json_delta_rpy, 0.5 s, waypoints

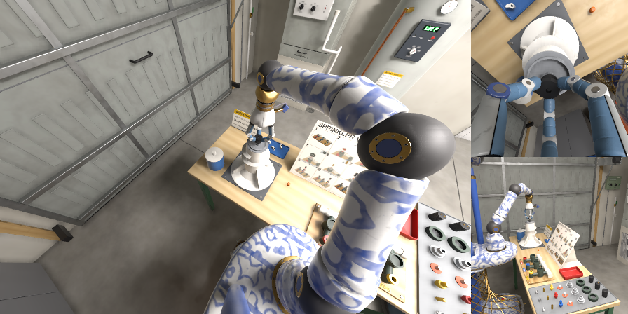R 414 344 1004, 0 1 -100, -90 -43 0, 27, tips 0 -22 146, 18 10 146, -19 10 145. Base. Camera 0 190 1484, 48 31 -82, 54 -84 0

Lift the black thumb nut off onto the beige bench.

{"arm": {"position": {"x": 1.2, "y": -8.0, "z": 22.3}, "rotation": {"roll": 0.0, "pitch": 0.0, "yaw": -0.2}, "grip": 0.09, "thumb": {"thumb_x": 0.0, "thumb_y": 4.7, "thumb_z": -2.0}, "index": {"index_x": -5.1, "index_y": -5.1, "index_z": -2.8}, "middle": {"middle_x": 5.0, "middle_y": -4.9, "middle_z": -3.0}}}
